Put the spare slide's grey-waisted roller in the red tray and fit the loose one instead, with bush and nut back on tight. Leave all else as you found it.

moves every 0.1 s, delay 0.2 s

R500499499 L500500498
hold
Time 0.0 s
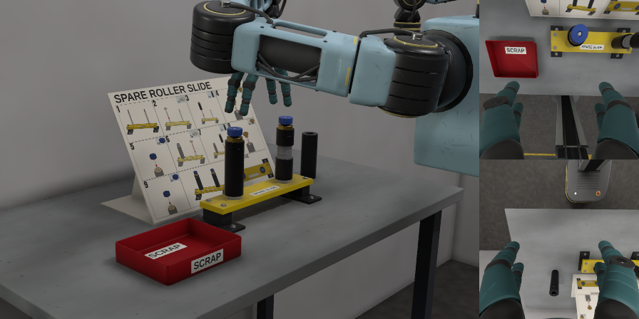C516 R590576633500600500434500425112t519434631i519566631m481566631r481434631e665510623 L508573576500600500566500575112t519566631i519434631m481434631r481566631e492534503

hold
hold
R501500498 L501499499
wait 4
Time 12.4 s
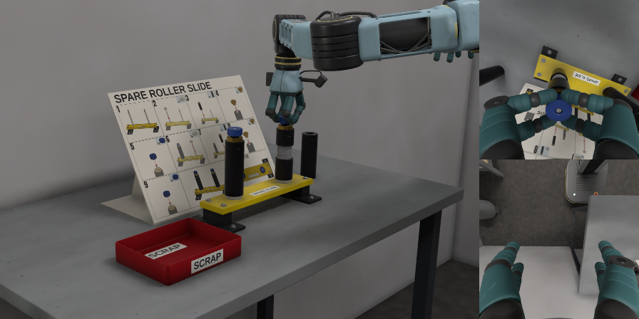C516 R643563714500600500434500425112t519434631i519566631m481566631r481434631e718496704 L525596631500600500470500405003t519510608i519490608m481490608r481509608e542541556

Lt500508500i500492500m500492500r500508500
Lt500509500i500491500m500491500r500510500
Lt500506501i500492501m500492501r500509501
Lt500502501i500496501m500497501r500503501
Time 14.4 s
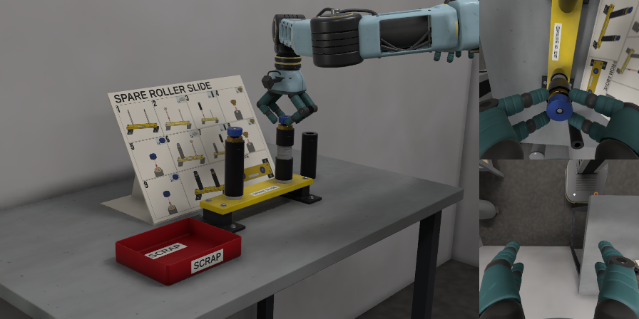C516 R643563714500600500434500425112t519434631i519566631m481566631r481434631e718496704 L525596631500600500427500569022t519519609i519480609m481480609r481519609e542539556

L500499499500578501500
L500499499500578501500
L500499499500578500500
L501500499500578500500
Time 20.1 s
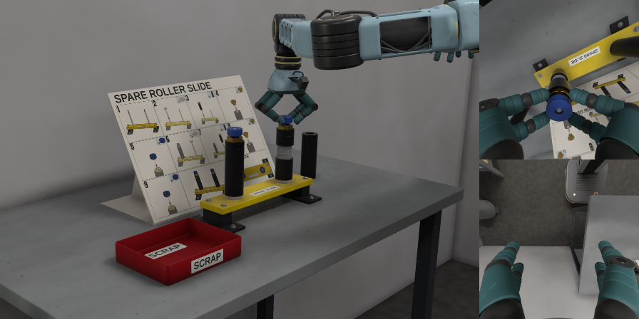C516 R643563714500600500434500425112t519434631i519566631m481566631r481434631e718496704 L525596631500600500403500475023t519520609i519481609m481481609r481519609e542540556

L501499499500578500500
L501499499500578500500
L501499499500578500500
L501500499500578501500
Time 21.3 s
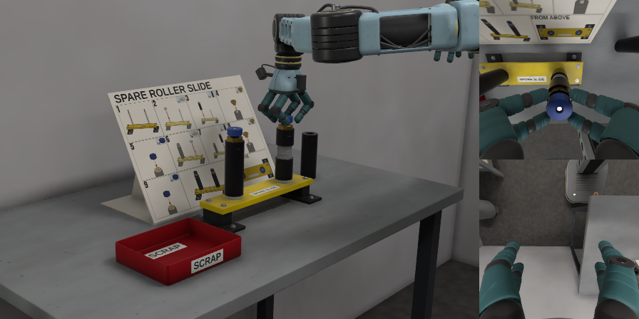C516 R643563714500600500434500425112t519434631i519566631m481566631r481434631e718497703 L525596631500600500577500564023t519520609i519481609m481481609r481519609e542537556

L501500499500566500500t500495500i500505500m500505500r500495500
L501500499500544500500
L501500500500522500500t500495500i500505500m500505500r500495500
Lt500495500i500505500m500505500r500495500
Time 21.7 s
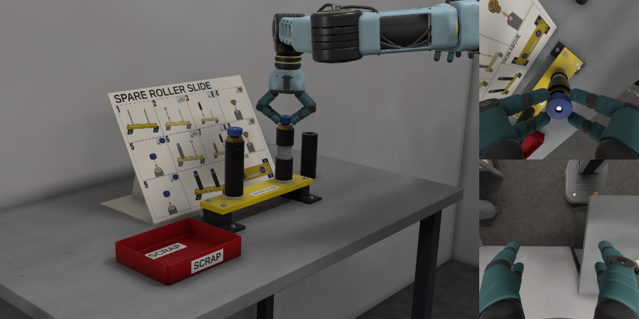C516 R643563714500600500434500425112t519434631i519566631m481566631r481434631e718497703 L525596631500600500597500475018t519517609i519483609m481483609r481517609e542537556

Lt500495500i500500499m500505500r500495500
Lt500500499i500502498m500501499r500499499
Lt500499498i500504497m500503497r500497497
Lt500498497i500507495m500505495r500495495
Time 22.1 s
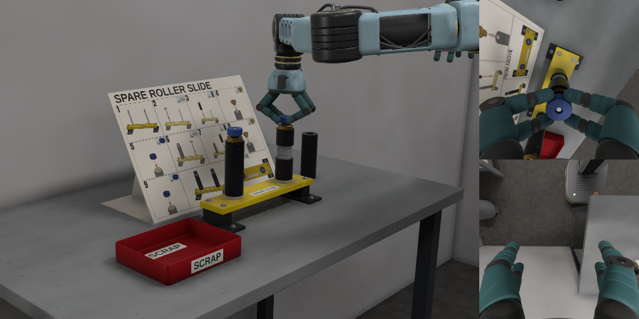C516 R643563714500600500434500425112t519434631i519566631m481566631r481434631e718497703 L525596631500600500593500464010t519512609i519486609m481487609r481512609e542538556

L501499499500496500500i500506496m500505496r500495496
L501498499500475500500t500497498i500506497m500505497r500495497
L501498498500451500500i500505498
L501498499500433500500e500498501
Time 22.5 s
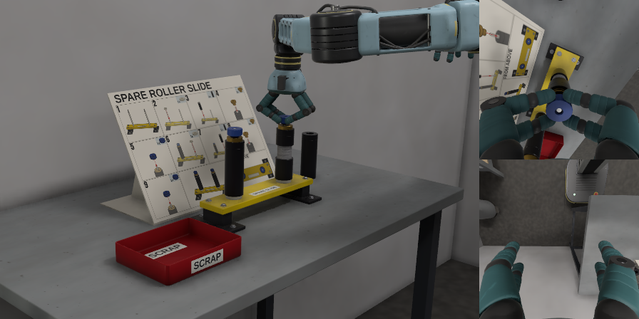C516 R643563714500600500434500425112t519434631i519566631m481566631r481434631e718497703 L525596631500600500594500466008t519512608i519488607m481488607r481511607e542538556

L501498499500425500500t500496498i500506497m500505497r500495497
L501498499500423500500m500506496r500494496
L501498499501422500500t500495497i500507495r500493495
L501498499500421500500m500506496
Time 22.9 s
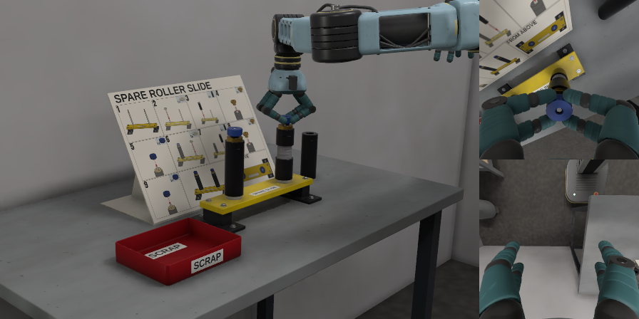C516 R643563714500600500434500425112t519434631i519566631m481566631r481434631e718497704 L525596631500600500593500538007t519512608i519489608m481489607r481511608e542537556

L501498499500421500500t500495497i500508495m500507496r500493496
L501498499500421500500
L501498499500422500500t500495497r500493496
L501498499500422500500e500499500
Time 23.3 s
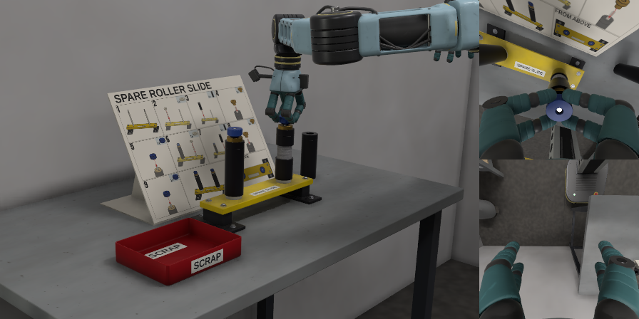C516 R643563714500600500434500425112t519434631i519566631m481566631r481434631e718496704 L525596631501600500528500596005t519511608i519489608m481490607r481510607e542538556

L501498499500422500500
L501498499500421500500
L501498498500421500500
L501498498500421500500
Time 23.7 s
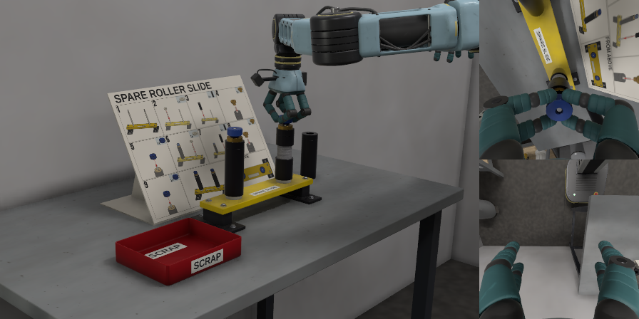C516 R643563714500600500434500425112t519434631i519566631m481566631r481434631e718497704 L525596631500600500442500582005t519511608i519490608m481490608r481510608e542539556

L501498498500422500500
L501498498500422500500
L501498498500422500500
L501498498500422500500e500500501
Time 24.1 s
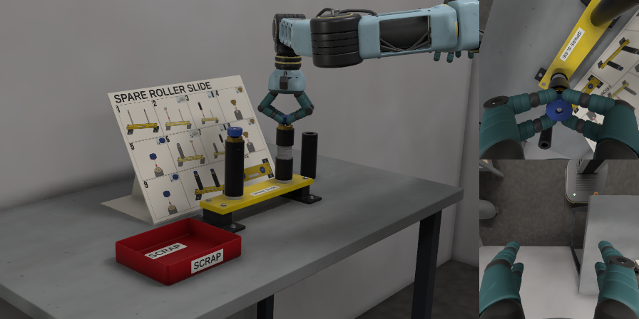C516 R643563714500600500434500425112t519434631i519566631m481566631r481434631e718497704 L525596631500600500400500506005t519511608i519490608m481490608r481510608e542539556

L501498498501421500500
L501498498501421500500
L501498498501425500500t500496498i500505497m500505496r500495496
L501498498500445499500t500499499i500502499m500502499r500498499
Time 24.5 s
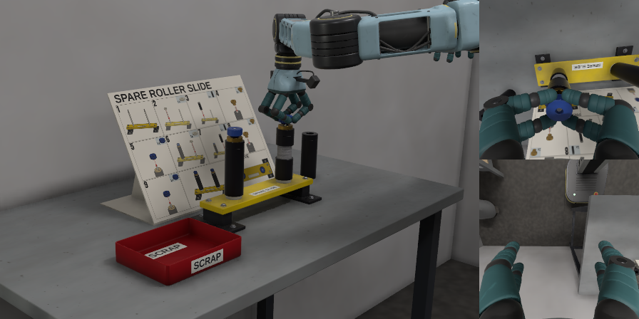C516 R643563714500600500434500425112t519434631i519566631m481566631r481434631e718497704 L525596631500600500434500425004t519511608i519490608m481490608r481510608e542540556

L501498498500467500500t500501500i500499500m500499500r500501500
Lt500503500i500497500m500497500r500503500
Lt500505499i500496499m500495499r500505499
L501499499501499500500t500508500i500493500m500493500r500508500
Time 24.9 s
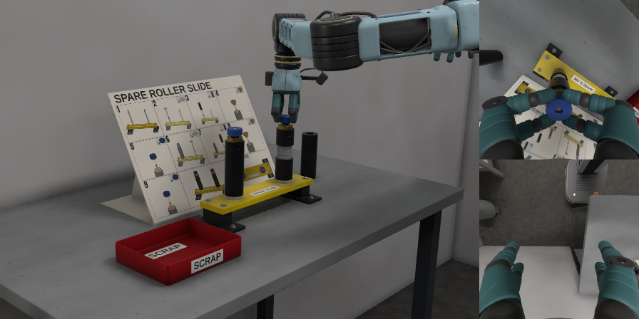C516 R643563714500600500434500425112t519434631i519566631m481566631r481434631e718497704 L525596631500600500487500401007t519512608i519488609m481488609r481511608e542541556

Lt500506501i500493500m500493500r500508500
Lt500503501r500505501
Li500498501m500498501r500501501
Lm500500501
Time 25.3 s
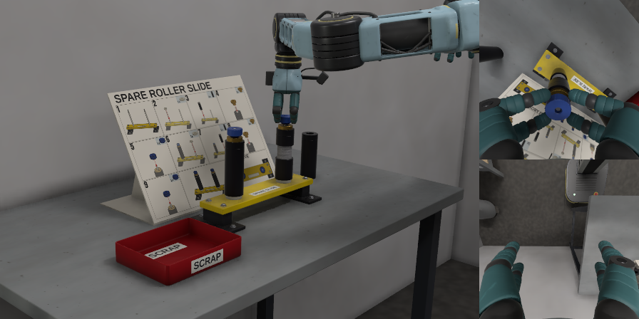C516 R643563714500600500434500425112t519434631i519566631m481566631r481434631e718497704 L525595631500600500490500401021t519519608i519481609m481481608r481519608e542541556

L501500499500504500500i500501500
L501500499500525500500i500501500m500501500
L501500499500549500500
L501499499500567500500e499495502
L500499499500575500500
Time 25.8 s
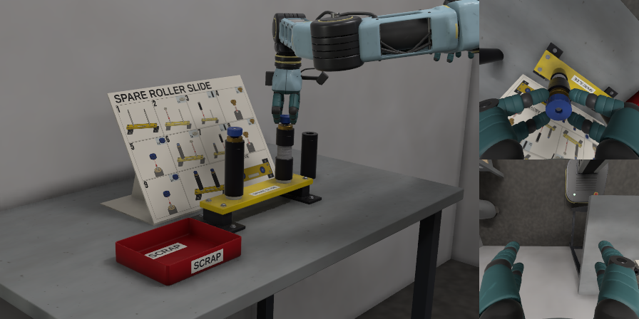C516 R643563714500600500434500425112t519434631i519566631m481566631r481434631e718497704 L525596631500600500482500402022t519519609i519480609m481481609r481519609e542541556

L500499499500578501500
L501499499500578501500
L501500499500578501500
L501500499499578501500
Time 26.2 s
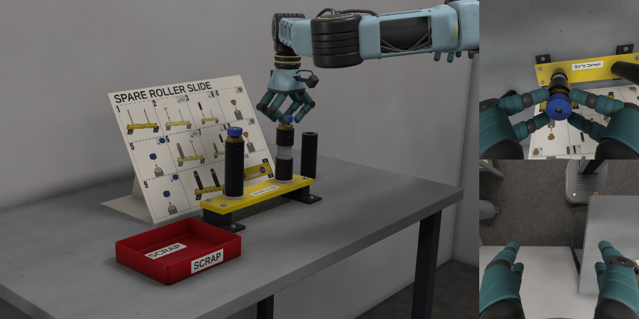C516 R643563714500600500434500425112t519434631i519566631m481566631r481434631e718497704 L524596631500600500411500454022t519519609i519481609m481481609r481519609e542539556

L501500499499579501500
L501499499500579500500
L501499499500578500500
L501499499500578500500e499495502
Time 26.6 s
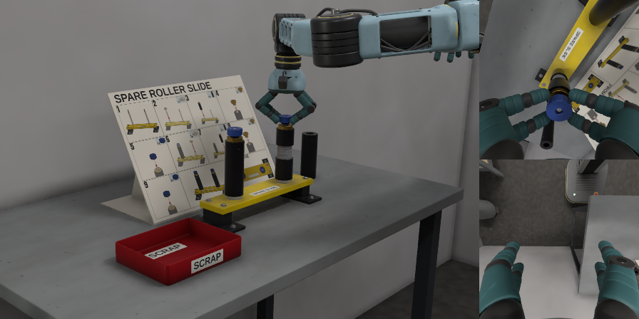C516 R643563714500600500434500425112t519434631i519566631m481566631r481434631e718497704 L525596631500600500405500530022t519519609i519481609m481481609r481519609e542539556

L501499499500578501500
L500499499500578501500
L500499499500578500500
L501500499500579500500
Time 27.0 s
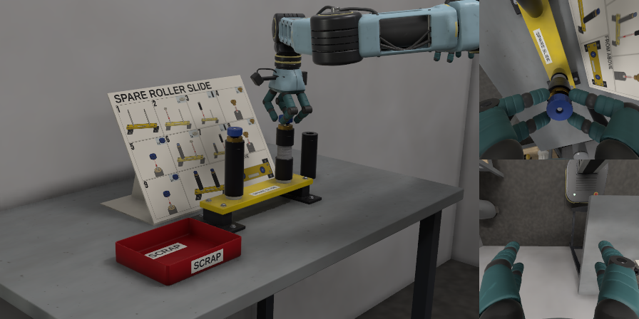C516 R643563714500600500434500425112t519434631i519566631m481566631r481434631e718497703 L525596631500600500464500593022t519519609i519481609m481481609r481519609e542538556

L501500499500579500500
L501500499500578500500
L501499499500578500500
L501499499500578500500
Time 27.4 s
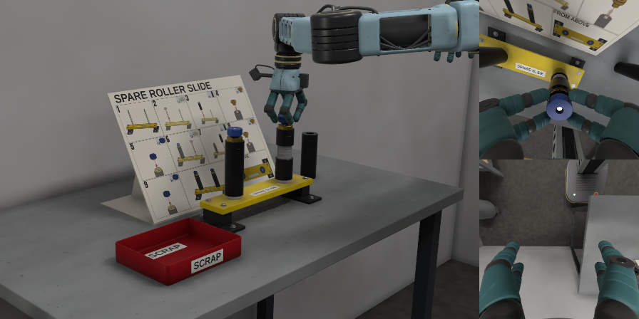C516 R643563714500600500434500425112t519434631i519566631m481566631r481434631e718497703 L525596631500600500551500586022t519519609i519481609m481481609r481519609e542538556

L501499499500578500500e500497500
L500500499500575500500t500496501i500505500m500505500r500495500
L500500499500556500500
L501500499500533500500t500495500i500505500m500505500r500495500
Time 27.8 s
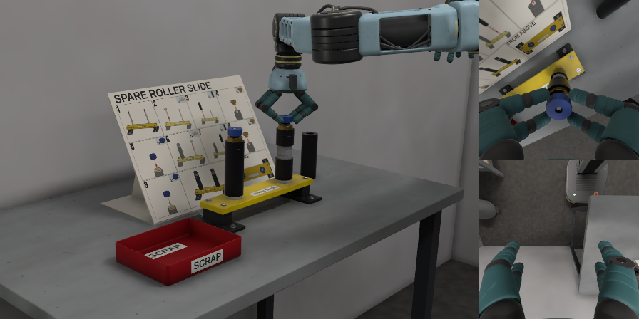C516 R643563714500600500434500425112t519434631i519566631m481566631r481434631e718497703 L525596631500600500599500514022t519519609i519481609m481481609r481519609e542538556

L501499499t500495500i500505500m500505500r500495500
Li500501500m500503500r500497500
L501499499500501500500t500499499i500503498m500502498r500498498
Lt500498497i500505496m500504496r500496496
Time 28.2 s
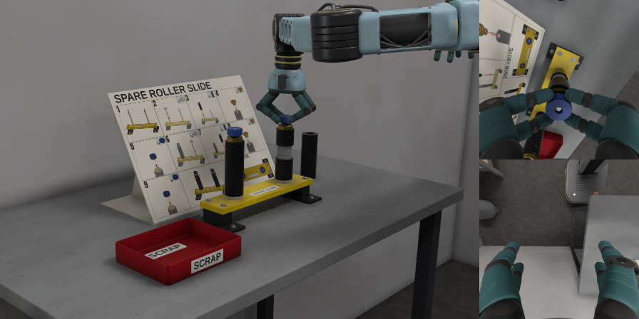C516 R643563714500600500434500425112t519434631i519566631m481566631r481434631e718497704 L525596631500600500594500465012t519514609i519486609m481486609r481513609e542537556

Lt500497496i500506495m500505495r500495495
Lr500496497
L501498499500487500500t500496499i500506497m500505498r500495498
L501498499501463500500t500497499m500505498
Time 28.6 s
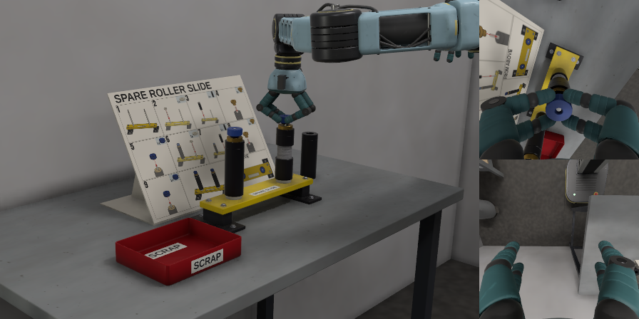C516 R643563714500600500434500425112t519434631i519566631m481566631r481434631e718497704 L525596631500600500593500464008t519512607i519488608m481489607r481511607e542537556

L501498499501440500500i500506497
L501498499501427500500t500497498
L501498499500423500500i500506496m500505497r500495497e500500501
L501498499500422500500t500496497i500507495m500506496r500494496
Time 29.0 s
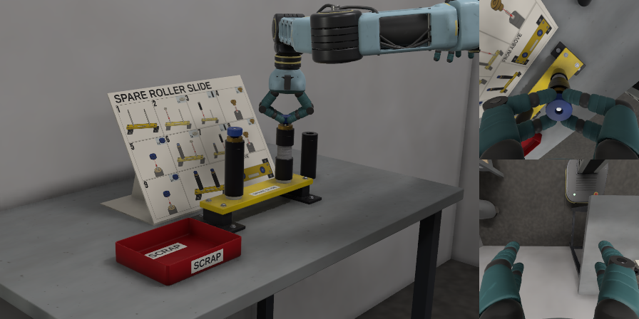C516 R643563714500600500434500425112t519434631i519566631m481566631r481434631e718497704 L525596631500600500600500506006t519511608i519489608m481490607r481510607e542538556

L501498499500422500500
L501498499500422500500
L501498499500422500500
L501498499500421500500t500495497i500508494m500507495r500492495e500499500
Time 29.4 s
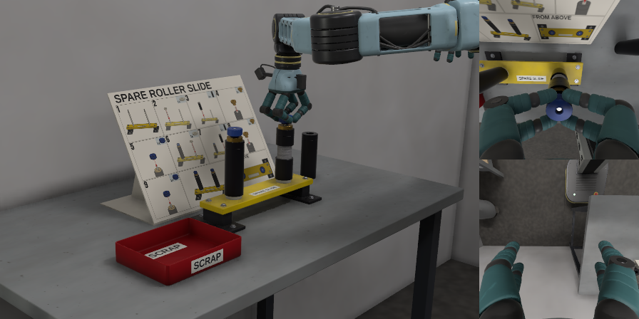C516 R643563714500600500434500425112t519434631i519566631m481566631r481434631e718497704 L525596631500600500558500581005t519511608i519490608m481490607r481510607e542538556

L500498498500421500500
L500498498500421500500
L500498498500422500500
L500498498500422500500
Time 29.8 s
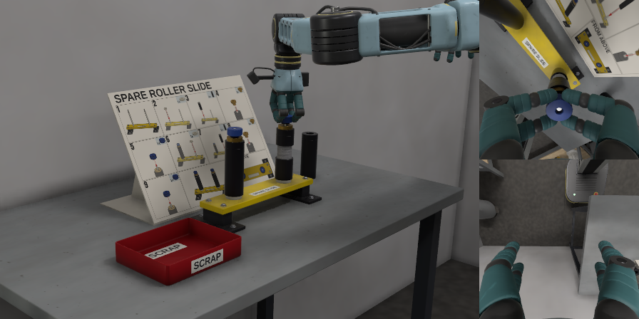C516 R643563714500600500434500425112t519434631i519566631m481566631r481434631e718497704 L525596631501600500472500596004t519511608i519490608m481491607r481509607e542538556

L501498498500422500500
L501498498500421500500
L501498498500421500500
L501498498500421500500e500500501
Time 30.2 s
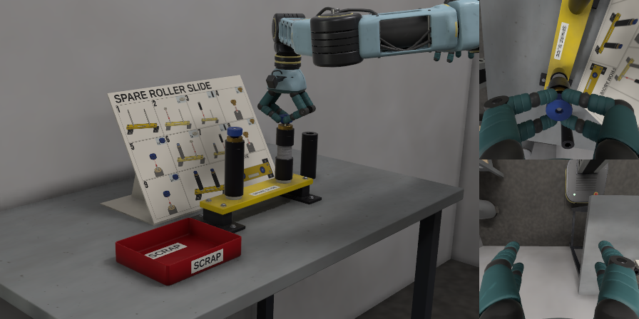C516 R643563714500600500434500425112t519434631i519566631m481566631r481434631e718497704 L525596631500600500408500538004t519511608i519490608m481490607r481509608e542539556

L501498498500422499500
L501498498500422499500
L501498498500422499500
L501498498500422499500
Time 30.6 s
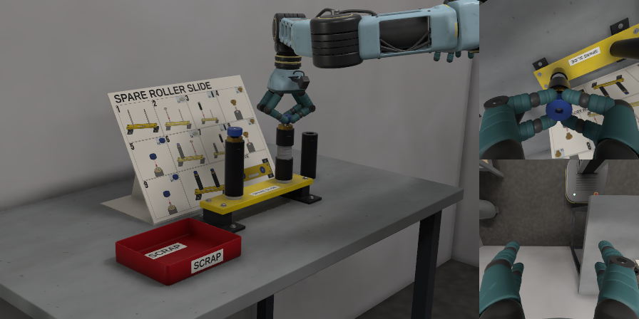C516 R643563714500600500434500425112t519434631i519566631m481566631r481434631e718497704 L524596631500600500413500451004t519510608i519490608m481490607r481509608e542540556

L501498498500434500500t500497499i500504498m500504498r500496498
L501498498500456500500t500500499i500500499m500501500r500501500
L501499498500477500500t500502500i500498500m500498500r500502500
Lt500504499i500496499m500496499r500504499
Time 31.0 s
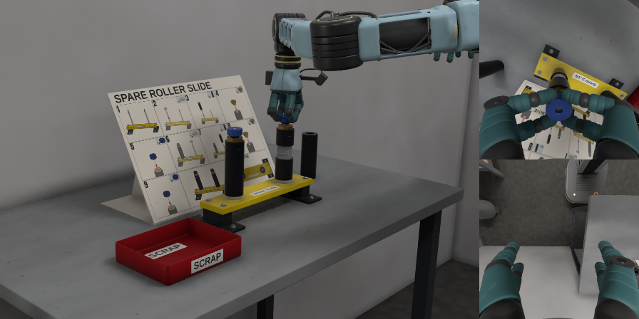C516 R643563714500600500434500425112t519434631i519566631m481566631r481434631e718497704 L524596631500600500477500403005t519511608i519489609m481490608r481509608e542541556

Lt500507500i500493500m500492500r500508500
Lt500508501i500492500m500492501r500509501
Lt500505501i500493500m500492501
Lt500501501i500497501m500496501r500503501
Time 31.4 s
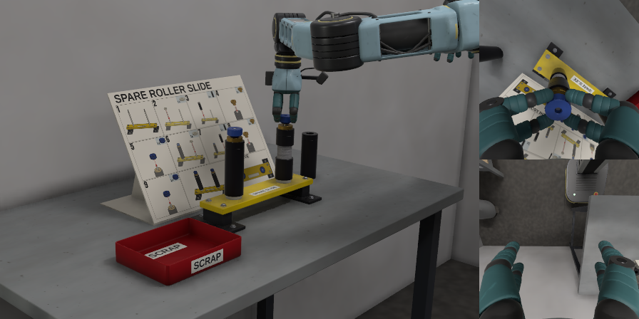C516 R643563714500600500434500425112t519434631i519566631m481566631r481434631e718497704 L525595631500600500490500401016t519516608i519484608m481485608r481515608e542541556

Li500500501m500499500
Lm500501500
L501499499500513500500i500501500
L501499499500536500500e499495502
L501499499500557500500
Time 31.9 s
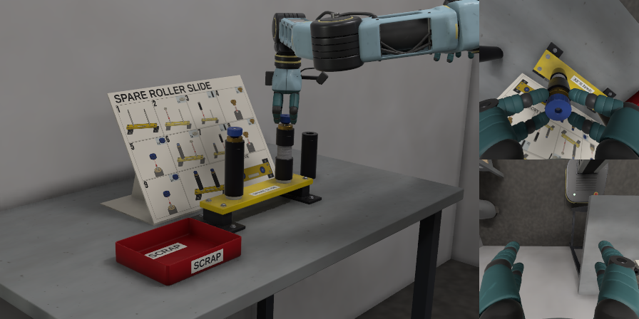C516 R643563714500600500434500425112t519434631i519566631m481566631r481434631e718497704 L525595631500600500490500401022t519519609i519480609m481480609r481520609e542541556

L501499499500569500500
L501499499500573500500
L501499499500575500500
L501500499500575500500
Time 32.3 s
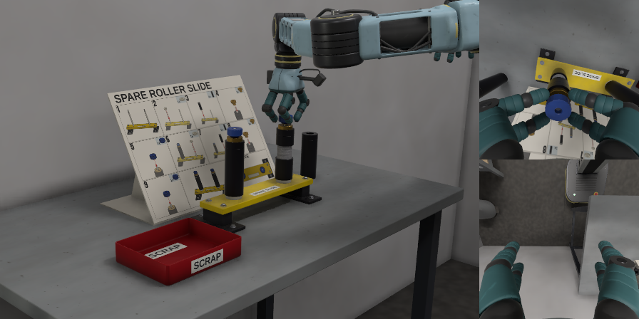C516 R643563714500600500434500425112t519434631i519566631m481566631r481434631e718497704 L525595631500600500442500419022t519519609i519481609m481481609r481520609e542540556

L501500499500575501500
L501500500500575501500
L501499499500575501500
L501499499500576500500
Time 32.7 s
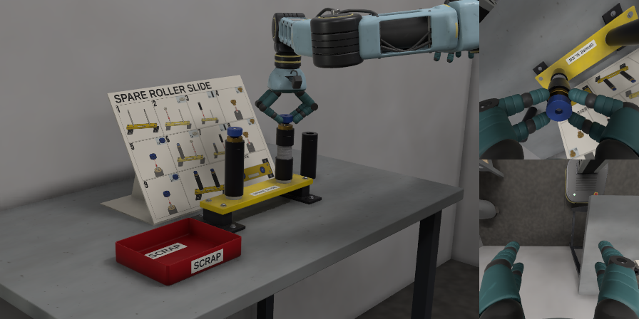C516 R643563714500600500434500425112t519434631i519566631m481566631r481434631e718497704 L525595631500600500400500502022t519519609i519481609m481481609r481520609e542539556

L501499499500575500500e499494502
L500499499500575500500
L500499499500575501500
L500499499500575501500
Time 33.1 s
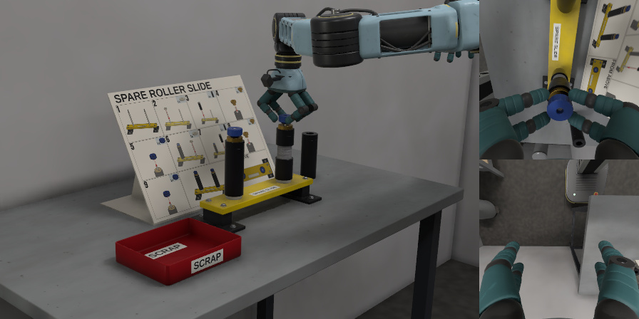C516 R643563714500600500434500425112t519434631i519566631m481566631r481434631e718497704 L525595631501600500429500570022t519519609i519481609m481481609r481520609e542539556

L501500499500575500500
L501500499500575500500
L501500499500575500500
L501499499500575500500
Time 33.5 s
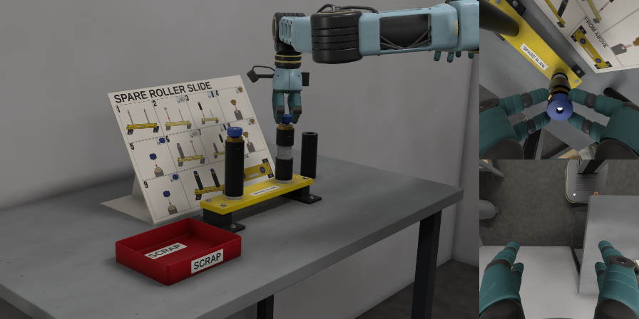C516 R643563714500600500434500425112t519434631i519566631m481566631r481434631e718497704 L525595631500600500507500600022t519519609i519481609m481481609r481520609e542538556

L501499499500575500500
L501499499500575500500
L501500499500575500500
L500500499500576500500e500497500
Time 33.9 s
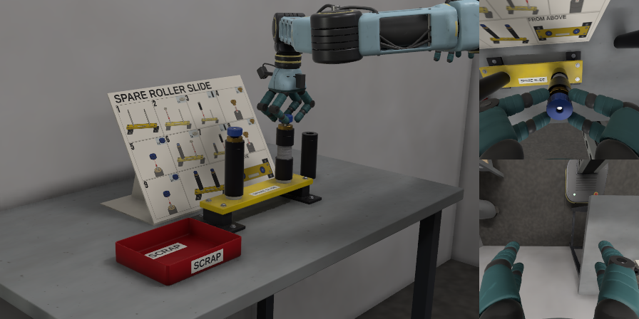C516 R643563714500600500434500425112t519434631i519566631m481566631r481434631e718497703 L525595631500600500580500560022t519519609i519481609m481481609r481520609e542538556

L500500499500576500500
L500499500500575500500
L501499499500575500500
L501499499500563500500t500495500i500505500m500505500r500495500
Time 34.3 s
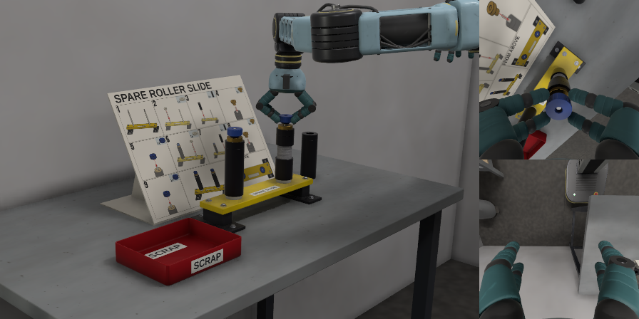C516 R643563714500600500434500425112t519434631i519566631m481566631r481434631e718496704 L525595631500600500597500478022t519519609i519481609m481481609r481520609e542537556

L501499499500542500500
L501499499500522500500t500495500i500505500r500495500
Lt500495500i500505500m500505500r500495500
Li500500499m500505500r500495500
